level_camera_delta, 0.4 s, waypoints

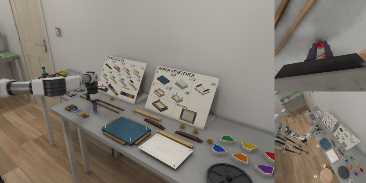R -297 648 1199, 0 100 0, 33 1 -94, 24. Base. Camera 680, -1 41 91, 100 3 0

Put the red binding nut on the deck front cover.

R485466506499471500476
